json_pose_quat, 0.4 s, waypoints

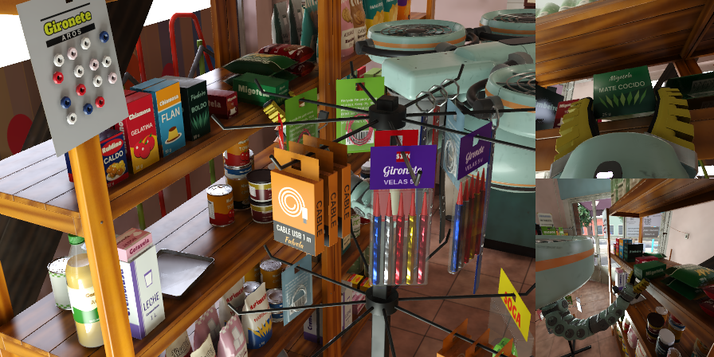R 457 -401 398, 43 -41 81, -68 -73 -1, 71. Camera 889 1190 898, -22 -89 -40, -96 26 -5
{"arm": {"position": [0.457, -0.401, 0.398], "rotation": [0.346, 0.286, -0.118, 0.886], "gripper": 0.071}}

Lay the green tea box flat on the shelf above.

{"arm": {"position": [0.457, -0.401, 0.399], "rotation": [0.346, 0.285, -0.118, 0.886], "gripper": 0.083}}
